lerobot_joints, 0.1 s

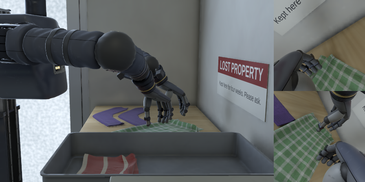R joints 87 26 -103 113 54 -51 50, 462 36 75, 0 -1 -100, 64 77 0, 53, tips 15 13 124, 21 80 126, 4 81 125, -12 81 121, -28 83 109. L joints 82 45 -96 114 42 -79 89, 543 172 75, 0 0 -100, -98 -22 0, 52, tips 15 -14 124, 21 -80 125, 4 -80 125, -12 -81 122, -28 -83 109. Torso joints 654. Base. Camera 472 -1061 355, -7 99 -15, 100 7 0
{"right_j1.pos": 87.3, "right_j2.pos": 26.5, "right_j3.pos": -102.6, "right_j4.pos": 113.1, "right_j5.pos": 54.0, "right_j6.pos": -51.3, "right_j7.pos": 50.0, "right_grip.pos": 55, "right_thumb_x.pos": 15.1, "right_thumb_y.pos": 12.7, "right_thumb_z.pos": 124.1, "right_index_x.pos": 21.2, "right_index_y.pos": 80.1, "right_index_z.pos": 125.5, "right_middle_x.pos": 4.1, "right_middle_y.pos": 80.6, "right_middle_z.pos": 125.2, "right_ring_x.pos": -12.2, "right_ring_y.pos": 80.9, "right_ring_z.pos": 121.3, "right_little_x.pos": -27.7, "right_little_y.pos": 82.9, "right_little_z.pos": 109.3, "left_j1.pos": 82.0, "left_j2.pos": 45.1, "left_j3.pos": -95.9, "left_j4.pos": 114.1, "left_j5.pos": 42.5, "left_j6.pos": -79.0, "left_j7.pos": 89.1, "left_grip.pos": 54, "left_thumb_x.pos": 15.3, "left_thumb_y.pos": -13.6, "left_thumb_z.pos": 124.5, "left_index_x.pos": 20.7, "left_index_y.pos": -80.4, "left_index_z.pos": 125.1, "left_middle_x.pos": 3.8, "left_middle_y.pos": -80.1, "left_middle_z.pos": 125.2, "left_ring_x.pos": -12.4, "left_ring_y.pos": -80.6, "left_ring_z.pos": 121.5, "left_little_x.pos": -28.0, "left_little_y.pos": -83.0, "left_little_z.pos": 109.4, "t1.pos": 653.8, "forward.pos": 0.0, "left.pos": 0.0, "turn_left.pos": 0.0}

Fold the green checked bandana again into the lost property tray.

{"right_j1.pos": 87.7, "right_j2.pos": 22.2, "right_j3.pos": -102.8, "right_j4.pos": 105.1, "right_j5.pos": 60.6, "right_j6.pos": -46.6, "right_j7.pos": 40.1, "right_grip.pos": 55, "right_thumb_x.pos": 14.7, "right_thumb_y.pos": 12.6, "right_thumb_z.pos": 124.1, "right_index_x.pos": 20.5, "right_index_y.pos": 79.9, "right_index_z.pos": 124.7, "right_middle_x.pos": 3.6, "right_middle_y.pos": 80.7, "right_middle_z.pos": 124.8, "right_ring_x.pos": -12.1, "right_ring_y.pos": 80.4, "right_ring_z.pos": 121.1, "right_little_x.pos": -27.3, "right_little_y.pos": 82.9, "right_little_z.pos": 109.5, "left_j1.pos": 80.3, "left_j2.pos": 50.2, "left_j3.pos": -96.4, "left_j4.pos": 123.5, "left_j5.pos": 39.5, "left_j6.pos": -80.1, "left_j7.pos": 90.3, "left_grip.pos": 54, "left_thumb_x.pos": 15.2, "left_thumb_y.pos": -13.4, "left_thumb_z.pos": 124.1, "left_index_x.pos": 20.9, "left_index_y.pos": -80.7, "left_index_z.pos": 125.5, "left_middle_x.pos": 4.3, "left_middle_y.pos": -80.2, "left_middle_z.pos": 126.0, "left_ring_x.pos": -12.2, "left_ring_y.pos": -81.2, "left_ring_z.pos": 121.9, "left_little_x.pos": -28.0, "left_little_y.pos": -83.1, "left_little_z.pos": 109.4, "t1.pos": 653.8, "forward.pos": 0.0, "left.pos": 0.0, "turn_left.pos": 0.0}
